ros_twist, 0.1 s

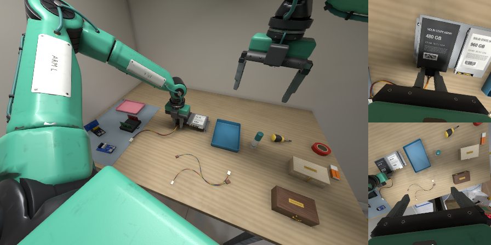R 500 38 334, 0 0 -100, 0 -100 0, 110. L 537 330 31, -1 0 -100, 18 -98 0, 23. Camera 126 44 516, 62 38 -69, 52 -85 0

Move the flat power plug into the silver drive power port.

right_twist: {linear: {x: 0.003, y: 0.001, z: -0.001}, angular: {x: 0.00, y: 0.00, z: 0.00}}
right_gripper: {position: 0.110}
left_twist: {linear: {x: -0.036, y: -0.012, z: -0.001}, angular: {x: 0.00, y: 0.00, z: 0.00}}
left_gripper: {position: 0.000}
